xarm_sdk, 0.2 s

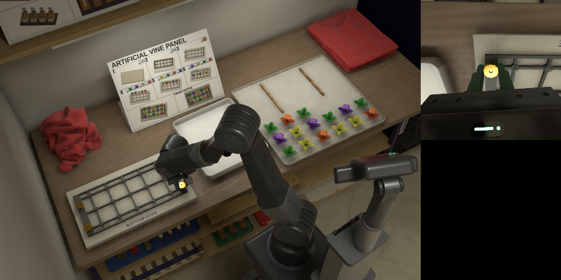R 448 198 45, 0 0 -100, 1 100 0, 25. Base. Camera -438 561 1520, 53 -30 -79, -55 -84 -5
arm.set_servo_cartesian([447.8, 197.8, 45.0, -179.8, -0.1, 179.6])
arm.set_gripper_position(195)
base.move(0.0, 0.0, 0.0)

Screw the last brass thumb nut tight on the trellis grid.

arm.set_servo_cartesian([448.0, 197.7, 45.3, -179.7, -0.1, 153.3])
arm.set_gripper_position(149)
